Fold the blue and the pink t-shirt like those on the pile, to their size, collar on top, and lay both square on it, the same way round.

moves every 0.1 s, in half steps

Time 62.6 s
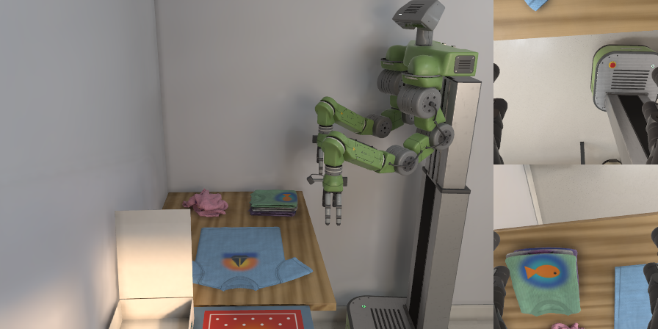C520 R577670713500600500492500400126t518426647i518574647m482574647r482426647e641635747 L570682623500600500508500600126t518574647i518426647m482426647r482574647e638643652

R501498501 L501498501
B502502500
B506509502
B513518503
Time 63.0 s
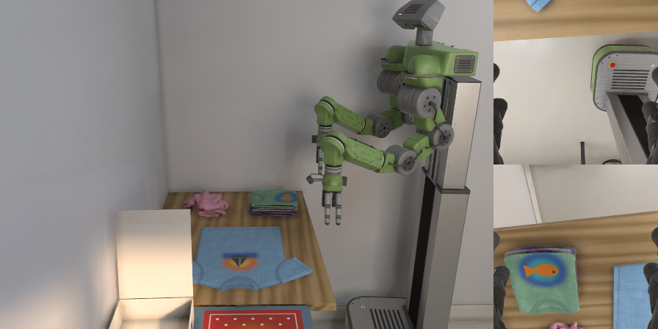C520 R576669712500600500492500400126t518426647i518574647m482574647r482426647e640635745 L570681622500600499508501600126t518574647i518426647m482426647r482574647e637643651

B520527505
R496502490 B526535506
B531543508
B535548508
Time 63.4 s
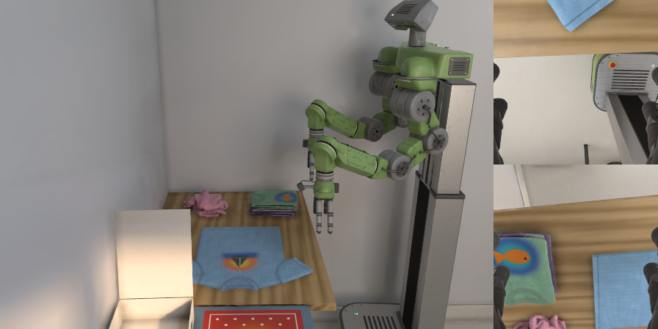C520 R563670695500600500494500400126t518426647i518574647m482574647r482426647e628635732 L558681604500600500506500600126t518574647i518426647m482426647r482574647e626643637

B538552509
B540555509
B541557510
B541557510
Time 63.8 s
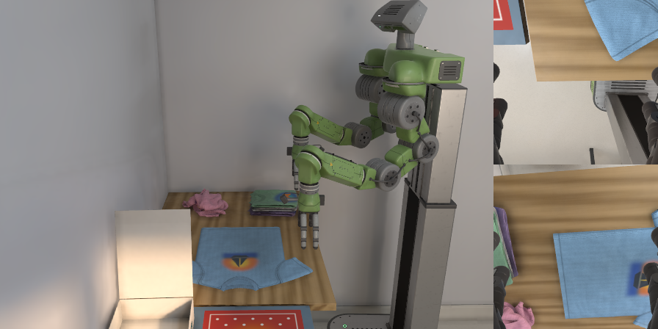C520 R545670670500600500497500400126t518426647i518574647m482574647r482426647e609635710 L542681580500600500503500600126t518574647i518426647m482426647r482574647e610643615

B540555510
B537551509
B534546508
B529540507
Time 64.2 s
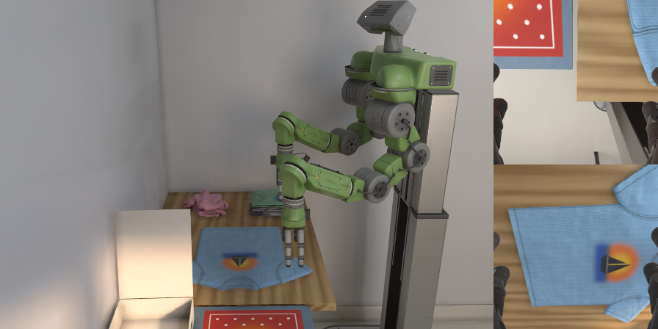C520 R529670646500600501499501400126t518426647i518574647m482574647r482426647e592635687 L529682556500600500501500600126t518574647i518426647m482426647r482574647e596643593

B524533506
B519526504
B512516503
B505507501
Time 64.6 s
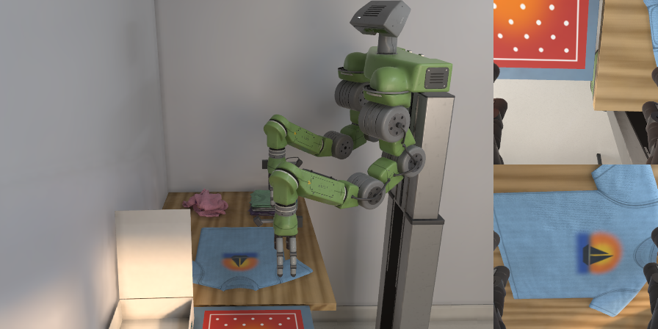C520 R522670636500600501500501400126t518426647i518574647m482574647r482426647e583635676 L523682545500600500499500600126t518574647i518426647m482426647r482574647e588642581

hold
hold
hold
hold
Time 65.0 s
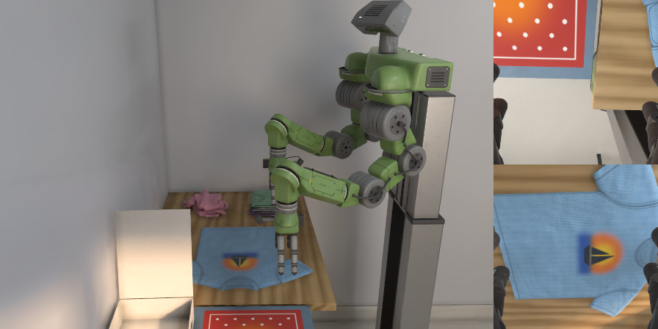C520 R523669637500600500500500400126t518426647i518574647m482574647r482426647e583635676 L524681547500600500500500600126t518574647i518426647m482426647r482574647e588643581

hold
hold
hold
hold
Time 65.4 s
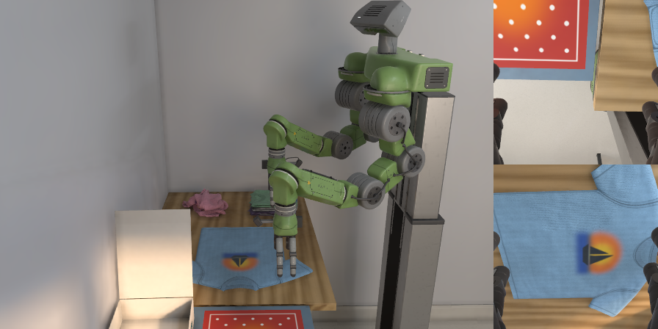C520 R522670636500600500500500400126t518426647i518574647m482574647r482426647e583635675 L523682546500600500500500600126t518574647i518426647m482426647r482574647e588643581

hold
hold
R499504513500494500500t500502501i500497501m500497501r500503501 L499502513500506500500t500498501i500503501m500503501r500497501
R496508521500488500500t500506502i500491503m500491503r500509503 L496506521500512500500t500494502i500509503m500509503r500491503
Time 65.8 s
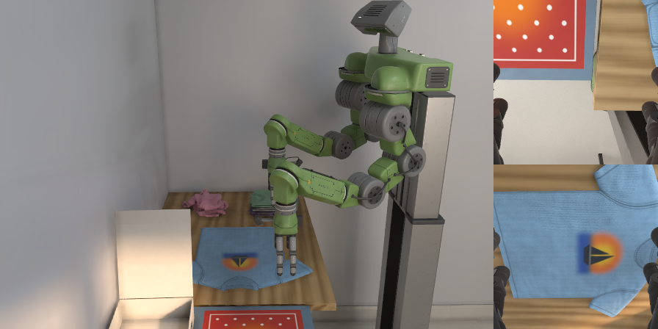C520 R522670638500600500503500400126t518427647i518573647m482573647r482427647e583635676 L523682547500600500502500600126t518573647i518427647m482427647r482573647e588643581

R495512528500484500500t500502500i500499500m500499500r500501500 L493506530500516500500t500498501i500502501m500502501r500498501
R495514534500482500500t500506502i500491503m500491503r500509503 L495506534500516500500t500494502i500510503m500510503r500490503
R495516537500480500500t500499498i500502498m500502498r500498498 L495508540500520500500t500501498i500498498m500498498r500502498
R494518541500480500500t500502498i500499498m500499498r500501498 L494510541500522500500t500499498i500500498m500500498r500500498
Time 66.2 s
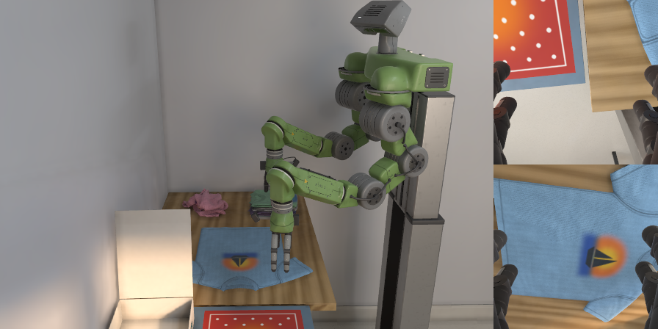C520 R521673644500600500516500401120t518431648i518567648m482567648r482433648e584636678 L521684554500600500515500599120t518569648i518433649m482433649r482567649e589644583

R492520543500476500500t500501499 L492512543500524500500t500499498i500498497m500498497r500502497
R491522544500474500500t500504500i500498499m500498499r500502499e507520513 L491514544500526500500t500496500i500502499m500502499r500498499e501504504
R491524547501472501500t500505500i500496500m500496500r500504500 L491516547501528501500t500495500i500504500m500504500r500496500e506498508
R491526547501472501500t500507501i500490502m500490502r500510502 L491516547501530501500t500495500i500505500m500505500r500495500e507498507
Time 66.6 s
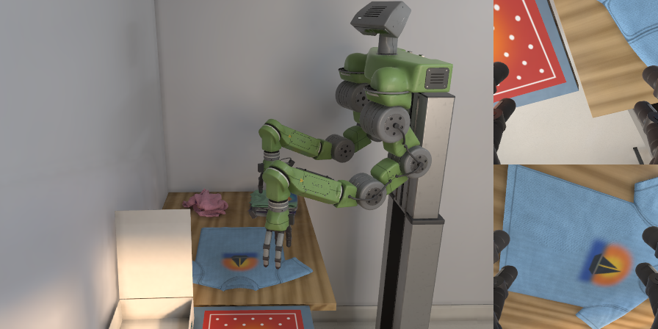C520 R518678654500600500535500406113t518436647i518565647m482565647r482435647e586640681 L519687564500600500534500594114t518565647i518435647m482435647r482565647e590645584

R492526548500470500500t500515502i500476503m500476503r500524503e504504507 L492516548500532500500i500505500m500505500r500495500e504506507
R492528548500468500500t500501500i500497500m500497500r500503500 L491520550500532500500t500495500i500504500m500504500r500496500
R491530547500466503500t500498499i500501498m500501498r500499498 L489520548501534501500t500498500i500504500m500504500r500496500
R489532545500464503500t500498498i500503497m500503497r500497497 L489522545501534501500t500496500i500504500m500504500r500496500
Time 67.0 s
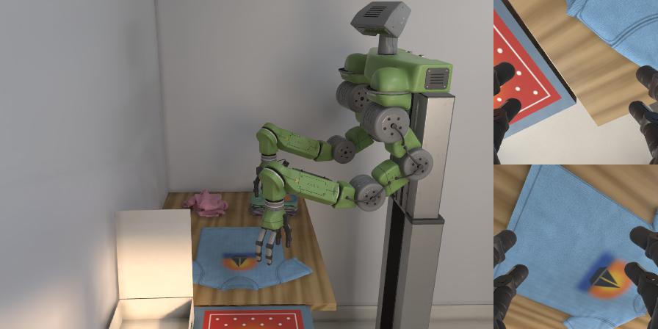C520 R516685663500600500556500417101t518440647i518556647m482556647r482444647e588642683 L516691574500600500556500583104t518560647i518440647m482440647r482560647e590647586

R491532544500464500500t500507499i500500498m500500498r500500498 L491524544500536500500t500493500i500505500m500505500r500496500
R492532543500464500500t500507500i500496500m500496500r500504500 L491524544500536500500t500491500i500507500m500507500r500493500
R492534540501462501500t500507500i500495500m500495500r500505500 L491526541501536501500t500492500i500505500m500505500r500495500
R493536538501462501500t500507500i500494500m500494500r500506500 L492526537501538501500t500493500i500506500m500506500r500494500
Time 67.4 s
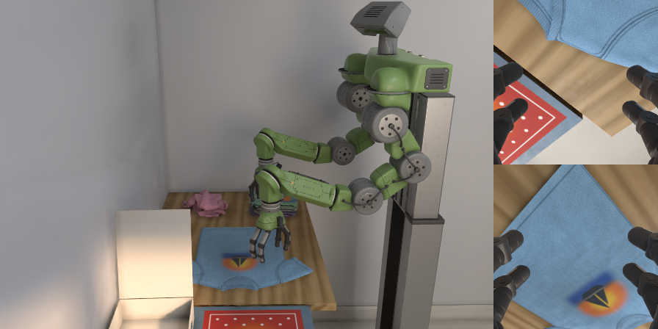C520 R514692672500600500576500435088t518448647i518552647m482552647r482448647e588644684 L514697582500600500575500566088t518551647i518446647m482446647r482554647e589650587

R493536535501462501500t500508500i500495500m500495500r500505500 L493528535500538500500t500495500i500505500m500505500r500495500
R495536531500462500500t500508500i500495500m500495500r500505500 L493528533500538500500t500495500i500507500m500507500r500493500
R493536527500464500500t500506500i500495500m500495500r500505500 L495528528500538500500t500495500i500505500m500505500r500490500
R493536524500464500500t500505500i500492500m500492500r500507500 L493528524501536501500t500494500i500507500m500507500r500493500
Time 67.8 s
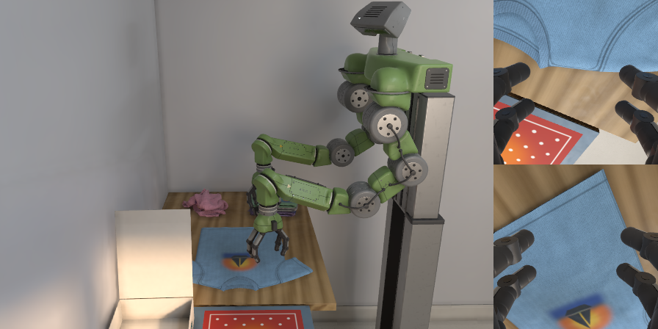C520 R512700679501600500591499458073t518457647i518546646m482546646r482454646e588645685 L513703589500600499591500542075t518544647i518453647m482453647r482545647e588654588

R495534520500464503500t500505500i500495500m500495500 L496528518501536501500t500494500r500495500
R497536517500464503500i500495500m500495500r500507500 L496528516501536501500t500494500i500507500m500507500r500495500
R497534511501466501500t500504500i500495500m500495500 L499528513500534500500r500495500
R497532509500468500500t500505500i500495500m500495500r500505500 L499526510500532500500t500496500i500505500m500505500r500495500
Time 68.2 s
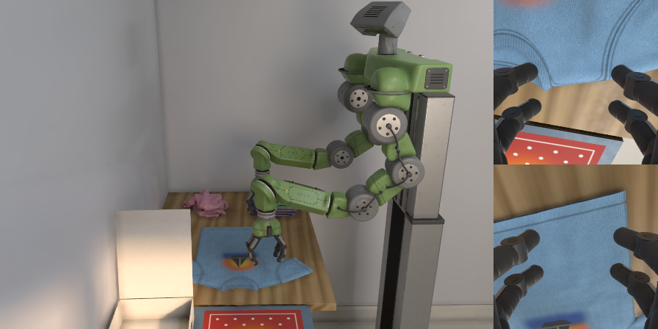C520 R511707682500600500598500483062t518462647i518540646m482540646r482461646e588648686 L511709592500600499598500519062t518538647i518460647m482460647r482540647e588657588

R497530506500474500500i500495500m500495500r500505500 L499526507500526500500t500496500i500505500m500505500r500495500
R500532506500482500500t500503500i500495500m500495500r500505500 L497524503500518500500i500505500m500505500r500495500
R500530503500488503500t500506499i500491499m500491499r500509499 L499524501500510500500t500497500i500504500m500504500r500496500
R500528503500492503500t500510498i500486498m500486498r500513498 L500524503501508501500t500492498i500511498m500511498r500489498
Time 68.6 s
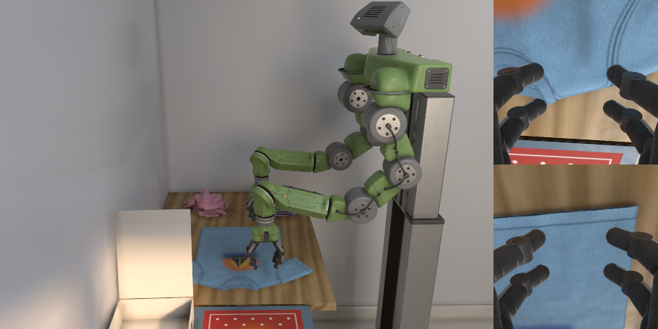C520 R510714683500600500600500495048t518468646i518532646m482532646r482468646e587649686 L511714593500600500600500506053t518534647i518465647m482465647r482535647e587659588

R500524503t500501500i500499500m500499500r500501500 L500524503501506501500t500499500i500502500m500502500r500498500
R500522503500496500500t500497501 L500522503500504500500
R501522501500496500500 L501520501500504500500i500497501m500497501
R500520500500496500500 L500518500499504501500
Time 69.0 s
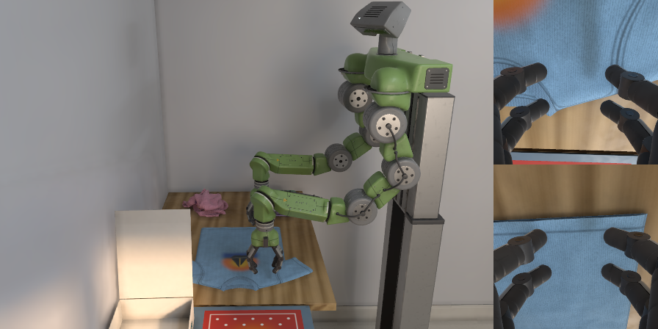C520 R510719683500600500600500498049t518468647i518532646m482532646r482468646e587651686 L510719593500600500600500503050t518533647i518467647m482467647r482532647e587660588

R500518500500496500500t500499500 L501516499499504501500
R500514500500496500500 L501512501500504500500
R503508500 L503508500
hold
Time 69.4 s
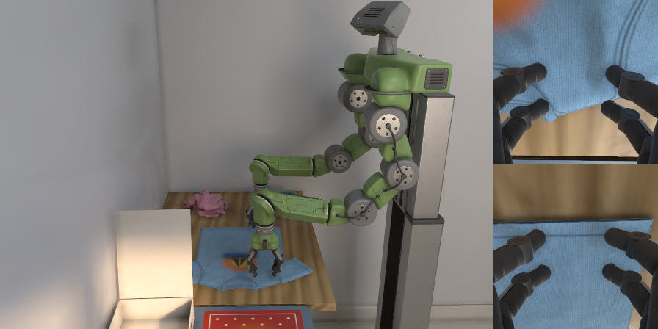C520 R510722683500600500600500500050t518467647i518533646m482533646r482467646e586652686 L510722593500600500600500500050t518533647i518467647m482467647r482533647e587661588

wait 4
L503498500
R501498499
hold
hold
hold
R501502501 L501502501
R501506501 L501508501
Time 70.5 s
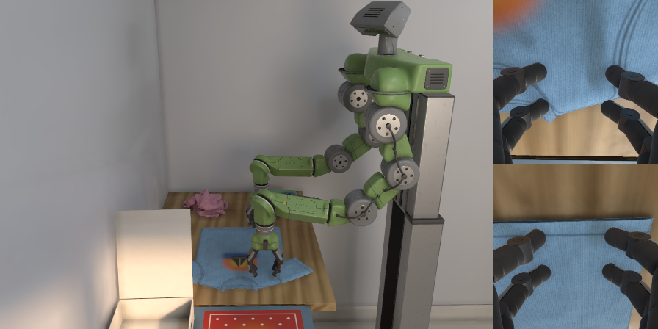C520 R510722683500600500600500500050t518467647i518533646m482533646r482467646e587652686 L510722593500600500600500501050t518533647i518467647m482467647r482533647e587661588

R503510500 L501514499
R503508500 L501516499
R501506499 L501516499
R501506499 L503516500
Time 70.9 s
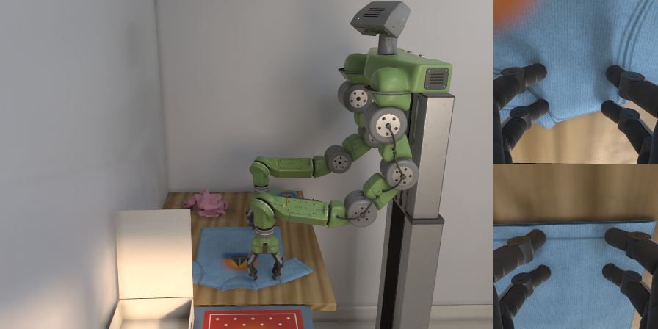C520 R510724683500600500600500500050t518467647i518533646m482533646r482467646e586653686 L510725593500600500600500500050t518533647i518467647m482467647r482533647e587662588

L501512501
R503502500 L501508501
R501502501 L503506500
L503506500
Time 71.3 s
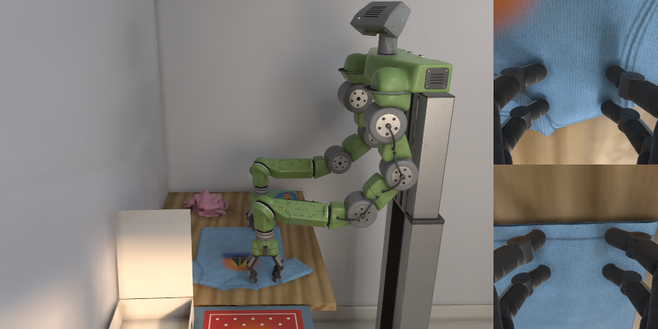C520 R510725683500600500600500500050t518467647i518533646m482533646r482467646e586653686 L510727593500600500600500500050t518533647i518467647m482467647r482533647e587662588

R501502501 L503508500
R503504500 L503510500
hold
R500502500
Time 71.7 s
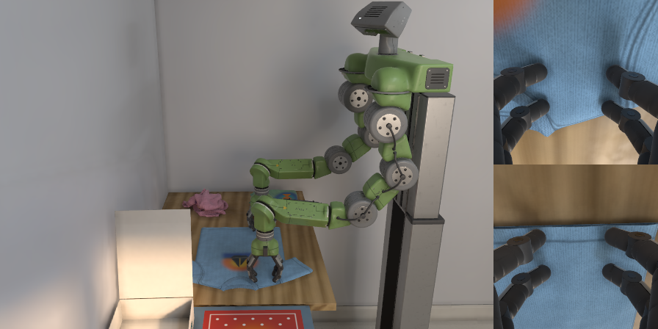C520 R510725683500600500600500500050t518467647i518533646m482533646r482467646e586653686 L510727593500600500600500500050t518533647i518467646m482467646r482533646e587662588

R499502499 L503508500
hold
R501502499
R500502500
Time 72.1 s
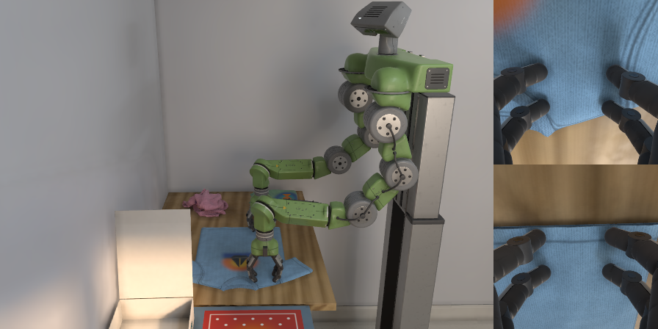C520 R510726683500600500600500500050t518467647i518533646m482533646r482467646e586654686 L510727593500600500600500500050t518534647i518468646m482468646r482534646e587662588

hold
R500500500 L503506500t500499500
hold
Li500498501
hold
R503502500 Lt500499500r500499501
R503504500 Lm500498501
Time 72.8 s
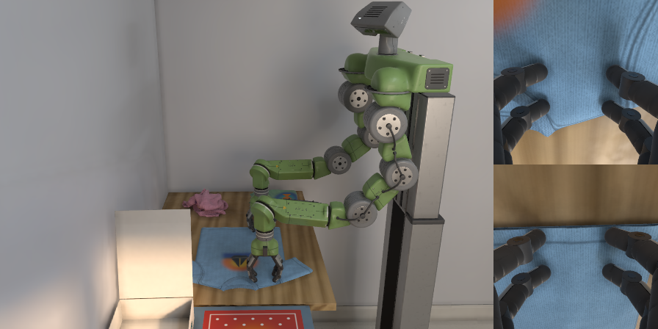C520 R510726683500600500600500500050t518467647i518533646m482533646r482467646e586654686 L510727593500600500600500500050t518533647i518468646m482468646r482534647e587662588

R500506500 L504508499
R500506500 Lr500499500
L503508500
R501504499 Lr500499500
hold
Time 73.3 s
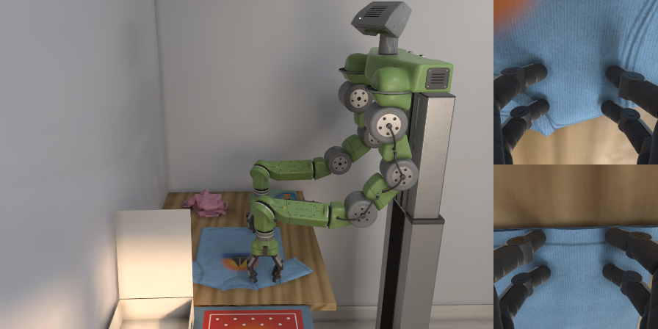C520 R510727683500600500600500500050t518467647i518533646m482533646r482468646e586654686 L510727593500600500600500500050t518533647i518467647m482467647r482533647e587662588

Lm500498500r500499500
R501504499500500500500i500500501r500499501 Li500498501
Rm500500501
L503506500
Lm500499500
L503508500t500499499i500498500
R501506501r500498500
Rt500499500i500499500
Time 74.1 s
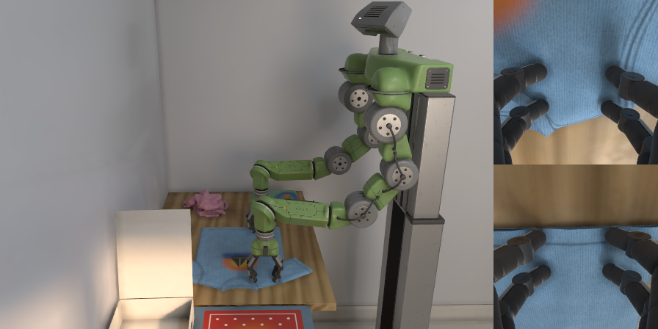C520 R510727683500600500600500500050t518467647i518533647m482533647r482468647e586654686 L510727593500600500600500500049t518532646i518467647m482467647r482532647e587662588

hold
Lt500501501
Rt500502500i500497500m500496500r500503500 Lt500499501i500502500m500503500r500497500
Rt500507499i500490498m500490498r500509498 Lt500494499i500511498m500511498r500489498
R501504499t500511497i500484496m500484496r500516496 Lt500488497i500518496m500519496r500481496
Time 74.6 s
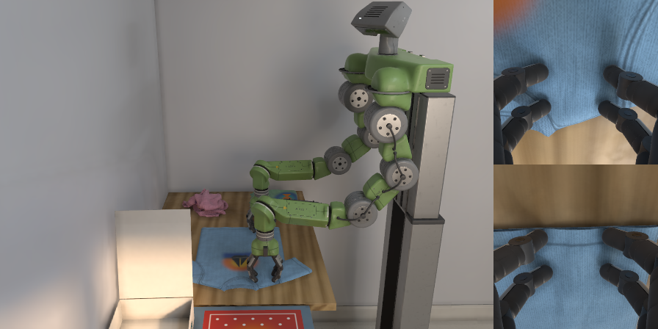C520 R510727683500600500600500500042t518471646i518528646m482528646r482472646e586654686 L510727593500600500600500500042t518529646i518471646m482471646r482527646e587662588

Rt500511497i500484496m500484496r500516496 Lt500487497i500518496m500518496r500482496
Rt500509499i500489498 Lt500490498i500513497m500513497r500487497
R503502500t500504500i500497500m500496500r500504500 L501504499t500495500i500505500m500504500r500495500
Rt500501502i500501502m500500502r500500502 L503504500t500499502i500500502m500500502r500500502
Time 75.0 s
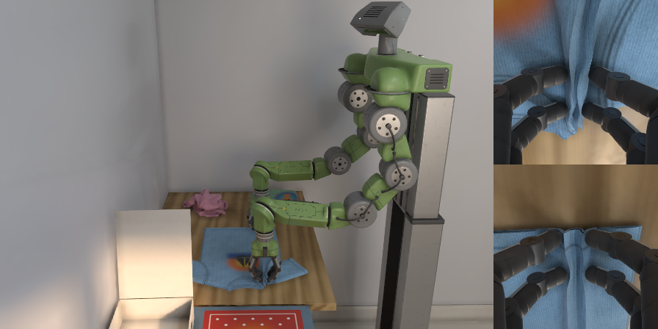C520 R510728683500600500600500500020t518480644i518516643m482516643r482484643e586654686 L510728593500600500600500500016t518518643i518486643m482485643r482513643e587662588

R503502500m500502502r500498502 L504504499i500498502m500498502r500502502
R503504500i500503502m500502502r500498502 L504506499t500501502i500497502m500497502r500503502
R501506501 L501508499
Rt500499501m500502501r500498501 Lt500502501r500503501
Rt500496501i500505501m500505501r500496501 Lt500505502i500494502m500494502r500507502
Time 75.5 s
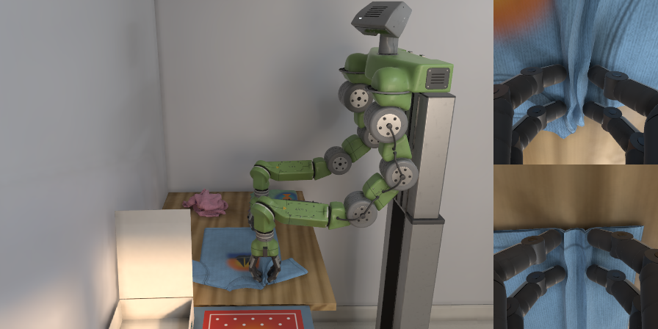C520 R510727683499600500600501500022t518481645i518518645m482517645r482482645e586654686 L510728593500600500600500500017t518517645i518484644m482484645r482515645e587662588

R503506500t500494501i500508501m500508501r500492501 L503508500t500508502i500490502m500491502r500510502
Rt500493501i500508501m500509501r500492501 Lt500509502i500490502m500490502r500511502
Rt500493501i500508501m500508501r500492501 L504508499t500510502i500490502m500490502r500511502
R503506500t500494501i500507502m500507501r500493501 Lt500509501i500491501m500491501r500510501
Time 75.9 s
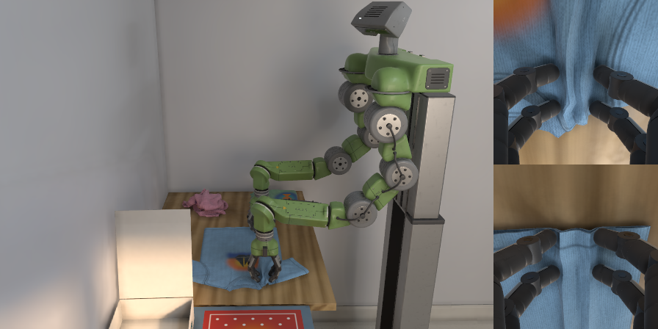C520 R510727683499600500600501500033t518476646i518524645m482524646r482476646e586654686 L510728593500600500600500500030t518523646i518477646m482477646r482522646e587662588

R503504500t500495501m500506501 Li500492501m500492501r500509501
Rt500496501i500505502r500495501 Lt500506501i500493501m500493501r500507501
Rt500501500i500499500m500499500r500502500 Lt500499500i500501500m500502500r500498500
Rt500509498i500488497m500488497r500512497 Lt500491498i500513497m500513497r500487497
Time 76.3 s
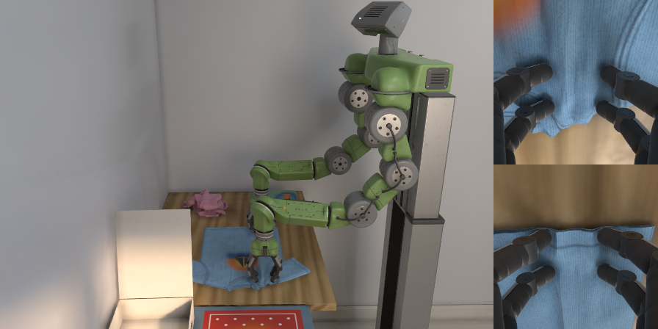C520 R510727683500600500600500500038t518472647i518527646m482528646r482472646e586654686 L510727593500600500600500500040t518528646i518472646m482472646r482528646e587662588

Rt500516495i500479493m500478493r500522493 Lt500482495i500525492m500525492r500475492
Rt500518494i500475491m500475491r500525491 Lt500478492i500530488m500530488r500470488
Rt500515495i500480493m500480493r500520493 L503504500t500482494i500524490m500524490r500476490
R500502500t500506500i500492499m500492499r500508499 L503502500t500493499i500509498m500512497r500489497
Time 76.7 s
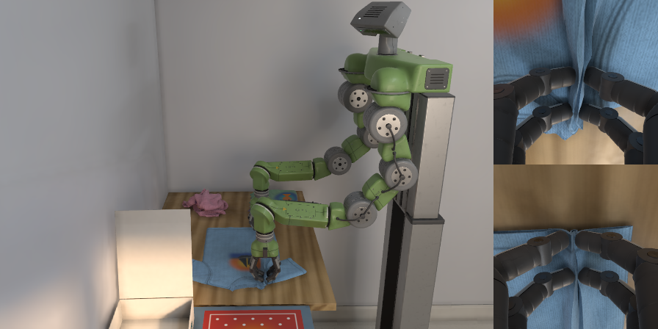C520 R510728683500600500600500500003t518488642i518507640m482509641r482491641e586654686 L510728593500600500600500500003t518512642i518493640m482491641r482509641e587663588

Rt500501501i500499501m500497501r500502501 L503504500t500497501i500503502m500506500r500494500
Rt500500502i500501502m500499502r500500502 Lt500500501i500500502m500503500r500497501
R503506500t500499502i500503503m500501502r500499502 L503508500t500501502i500498502m500501501r500499501
Ri500504503m500502502r500498502 Li500497502m500499501r500500501
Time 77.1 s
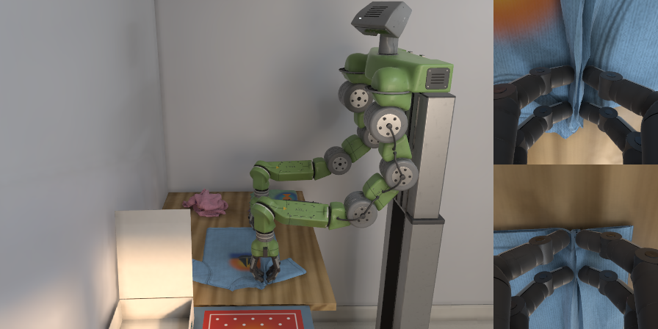C520 R510728683500600500600500500005t518488644i518509644m482510644r482489644e586654686 L510728593500600500600500500005t518512643i518491643m482490644r482510643e587662588

Rt500498501i500504502m500503501r500498501 Lt500502502i500497502m500499501r500501501
R503506500t500495502i500506502m500506502r500495502 Lt500505502i500494502m500495502r500504502
Rt500493502i500509502m500508502r500492502 Lt500508503i500491503m500491503r500508503
Rt500492502i500509502m500509502r500492502 L503508500t500509503i500490503m500490503r500509503
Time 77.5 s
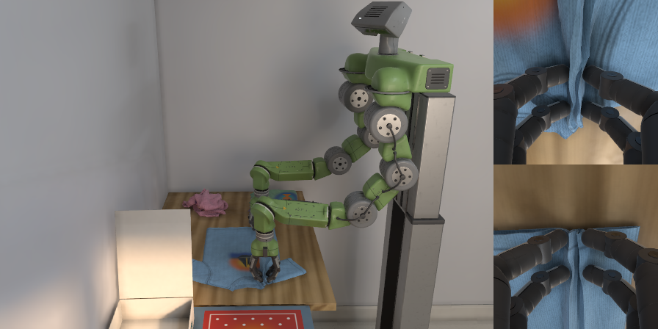C520 R510727683499600500600501500013t518485645i518514645m482515645r482485645e586654686 L510728593500600500600500500011t518514644i518487645m482487645r482513645e587662588

Rt500492502i500509502m500508502r500492502 L504508499t500509503i500490503m500490503r500510503
Rt500493502i500508502m500507502r500493502 Lt500508502i500491502m500491502r500510502
R503506500i500507502m500506502r500494502 L504508499t500508502i500492502m500492502r500509502
Rt500495501i500506502r500494501 Li500493502m500492502r500508502
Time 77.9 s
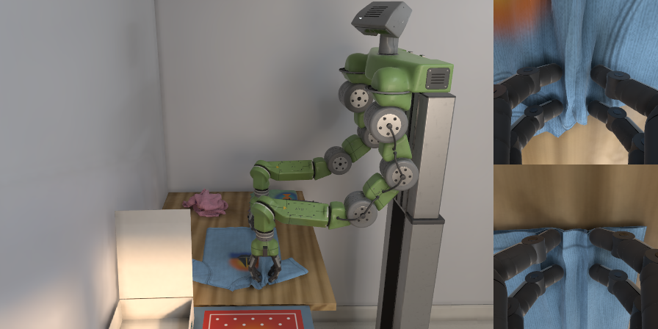C520 R510727683499600500600501500025t518480647i518520646m482521647r482480647e586654686 L510727593500600500600500500025t518521646i518480646m482480646r482520646e587662588

Rt500501500i500499500m500499500r500502500 Lt500499500i500501500m500501500r500499500
Rt500507498i500492497m500491497r500509497 Lt500492498i500511497m500511497r500489497
R503506500t500512496i500484494m500484494r500517494 Lt500486495i500520493m500520493r500480493
Rt500514495i500481493m500481492r500519492 Lt500484493i500523490m500523490r500477490
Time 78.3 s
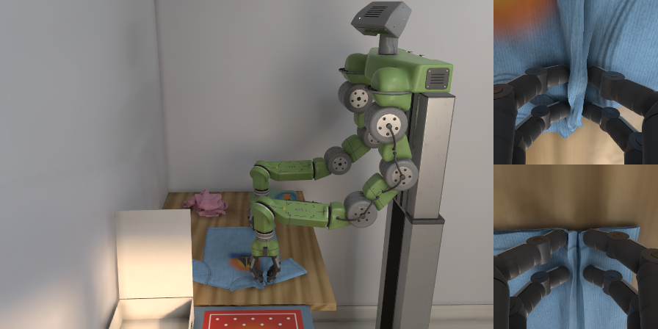C520 R510728683500600500600500500008t518487644i518511643m482511643r482489643e586654686 L510728593500600500600500500004t518512643i518491642m482491643r482510643e587662588

Rt500514494i500480492m500480491r500520491 L503504500t500486495i500520491m500521491r500480491
R503502500t500509497i500487496m500486495r500514495 L503502500t500491497i500513495m500515494r500485494
R503504500t500507498i500491497m500489496r500511496 L503504500t500493499i500510497m500512496r500488496
Rt500505499i500494498m500492498r500508498 Lt500495499i500508498m500509497r500490497
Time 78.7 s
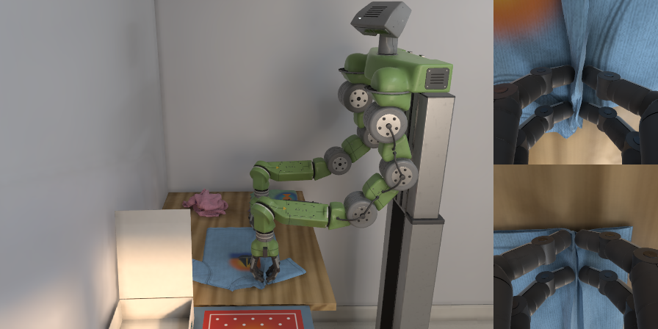C520 R510728683500600500600500500002t518490644i518507643m482509643r482492643e586654686 L510728593500600500600500500002t518510644i518492643m482491644r482509643e587662588

Rt500503500i500497500m500494499r500505499 L503506500t500497500i500505499m500506498r500493498
Rt500501500i500500501m500497500r500502500 L503508500t500498500i500502499m500504499r500496499
Rt500502500i500498500m500496499r500504499 Li500502499
R503508500i500498500r500504499 Lm500504499r500496499
Rt500506498i500493497m500491497r500509497 L503506500t500494498i500509497m500510496r500490496
R503506500t500509497i500488495m500487495r500513495 Lt500489495i500516493m500517492r500483492
Rt500514493i500480490m500479489r500521489 Lt500482491i500525486m500527485r500473485
Rt500517492i500477488m500475487r500524487 Lt500480490i500527484m500529483r500471484
Rt500521489i500472483m500470482r500529482 Lt500479489i500529483m500530482r500470482
Rt500522488i500471482m500469481r500530481 Li500529482m500530481
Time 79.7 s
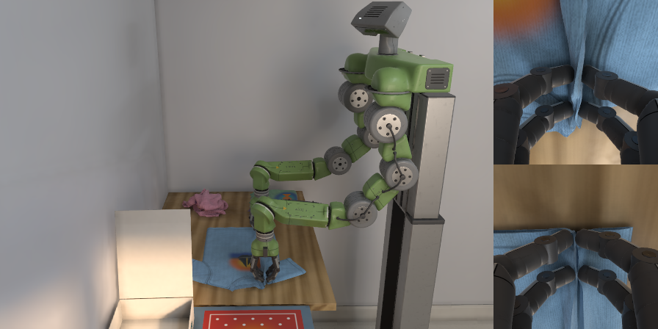C520 R510728683500600500600500500000t518492645i518508644m482508644r482492644e586654686 L510728593500600500600500500001t518509644i518492644m482492644r482509644e587662588

Ri500470481r500531480 Lt500479488i500530482m500531481r500469481
Rm500469480
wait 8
R500498500 L499498499
R497492500 L497490497
R494484500 L494482497
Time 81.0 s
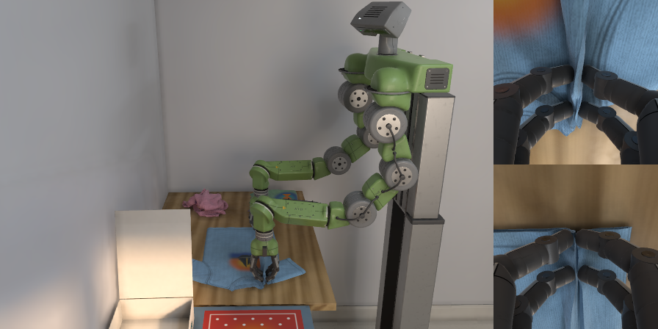C520 R509727683500600500600500500000t518492645i518507644m482508644r482492644e586654686 L510727593500600500600500500001t519509644i518492644m482492644r482509644e587662588

R492476500 L493476499
R490470502 L491470497
R489466500 L489466497
R486464500 L486464497
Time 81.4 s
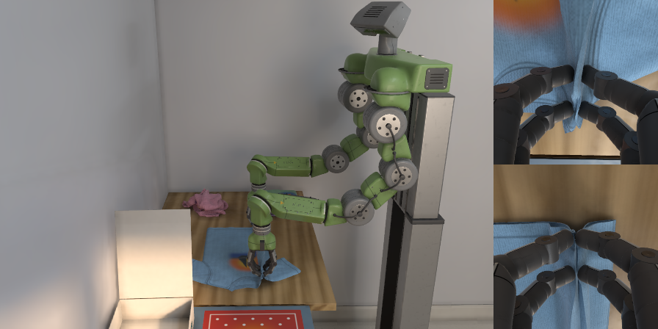C520 R507720683500600500600500500000t518492645i518507644m482508644r482492644e584652686 L507721592500600500600500501001t519509644i518492644m482492644r482509644e585661588

R483464500 L482462499
R480462500 L480460497
R477458500 L477458497
R477456500 L477458497
